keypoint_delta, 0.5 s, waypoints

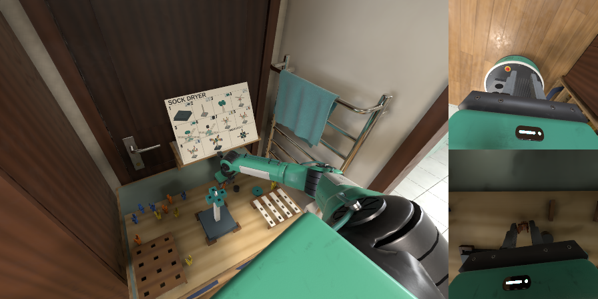R -5 800 637, -16 97 18, 79 2 61, 27. L -290 953 -367, 0 100 0, -63 0 77, 30. Base. Head -38 42. Camera 1658, 0 66 75, 100 0 0

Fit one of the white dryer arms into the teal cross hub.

R521464490503504485502500510 L500500500 B500500500 E500500
